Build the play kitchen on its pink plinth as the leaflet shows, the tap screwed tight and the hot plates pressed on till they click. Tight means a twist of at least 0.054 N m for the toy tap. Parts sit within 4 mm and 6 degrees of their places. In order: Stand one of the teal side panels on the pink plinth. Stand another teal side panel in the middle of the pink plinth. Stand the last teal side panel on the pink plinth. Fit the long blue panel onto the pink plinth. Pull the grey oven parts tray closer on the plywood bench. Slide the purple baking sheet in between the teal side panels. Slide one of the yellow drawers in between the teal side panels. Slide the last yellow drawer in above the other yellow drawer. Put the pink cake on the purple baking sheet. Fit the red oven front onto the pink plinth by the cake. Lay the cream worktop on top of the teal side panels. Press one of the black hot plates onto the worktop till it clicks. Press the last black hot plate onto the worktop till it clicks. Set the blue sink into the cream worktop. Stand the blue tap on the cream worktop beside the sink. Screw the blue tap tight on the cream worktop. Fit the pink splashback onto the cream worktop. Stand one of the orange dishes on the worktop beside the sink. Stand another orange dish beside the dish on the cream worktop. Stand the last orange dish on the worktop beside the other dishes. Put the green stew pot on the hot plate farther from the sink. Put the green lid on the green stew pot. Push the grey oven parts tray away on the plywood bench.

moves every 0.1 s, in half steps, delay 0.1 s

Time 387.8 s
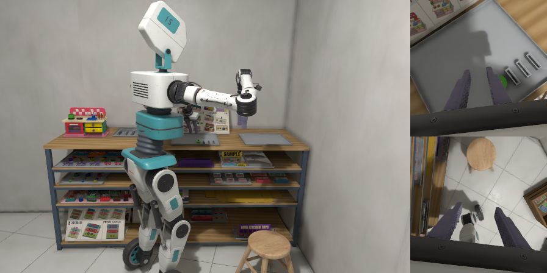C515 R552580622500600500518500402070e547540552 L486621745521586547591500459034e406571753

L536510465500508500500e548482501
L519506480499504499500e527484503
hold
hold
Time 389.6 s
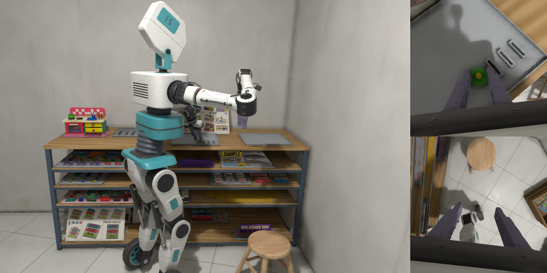C515 R552580622500600500518500402070e547540552 L493632737524585546589500454028e419568753

hold
hold
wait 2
L499490499
L496476502
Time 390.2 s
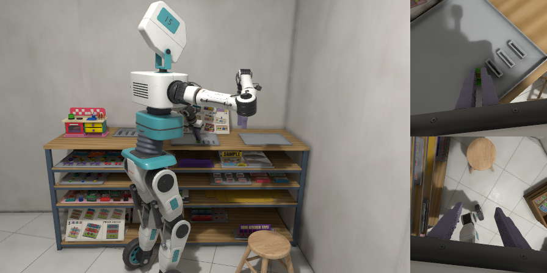C515 R552580622500600500518500402070e547540552 L493631737525585547589500454011e419568754

L484460520500494500500
L466452539500488500500
L447460557500484500500
L433474572500480500500
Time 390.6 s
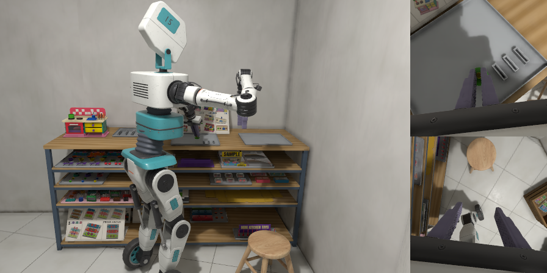C515 R552580622500600500518500402070e547540552 L489623742523585547591500458011e415564756

L426478579500478500500
L426478579501478501500e420458513
L426480576500478503500
L425478575500478500500
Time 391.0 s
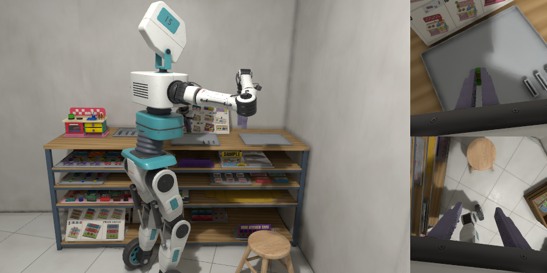C515 R552580622500600500518500402070e547540552 L473618758515585550596500472011e397556759

L419478572500476500500
L418478568501476501500
L416478564501476501500
L415476563501476501500
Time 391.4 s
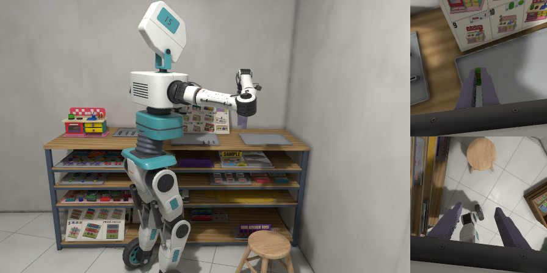C515 R552580622500600500518500402070e547540552 L455613773506585552599500490011e379547757

L412476560500476500500
L410476558500476500500
L407476553500476500500
L406476549500474503500
